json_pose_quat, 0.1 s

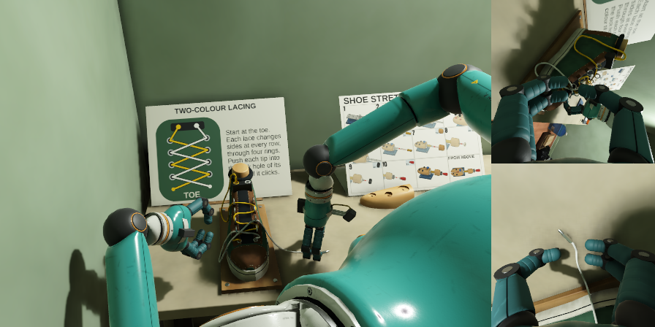R 463 -169 13, 1 0 -100, -63 77 -1, 32, tips 0 -25 129, 12 24 130, -12 24 130. L 545 61 118, 37 -78 -50, 27 -43 86, 13, tips 0 16 130, 12 -15 131, -12 -14 131. Base. Camera -125 320 613, 79 -42 -44, -49 -87 -5
{"right": {"position": [0.463, -0.169, 0.013], "rotation": [0.006, -0.337, 0.941, -0.004], "gripper": 0.032, "thumb": [0.000, -0.025, 0.129], "index": [0.012, 0.024, 0.130], "middle": [-0.012, 0.024, 0.130]}, "left": {"position": [0.545, 0.061, 0.118], "rotation": [0.489, 0.839, 0.217, 0.096], "gripper": 0.013, "thumb": [0.000, 0.016, 0.130], "index": [0.012, -0.015, 0.131], "middle": [-0.012, -0.014, 0.131]}, "base": [0.000, 0.000, 0.000]}

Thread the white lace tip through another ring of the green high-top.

{"right": {"position": [0.461, -0.172, 0.001], "rotation": [0.006, -0.329, 0.944, -0.004], "thumb": [0.000, -0.025, 0.130]}, "left": {"position": [0.546, 0.062, 0.118], "thumb": [0.000, 0.015, 0.130], "index": [0.012, -0.015, 0.130], "middle": [-0.012, -0.015, 0.130]}}
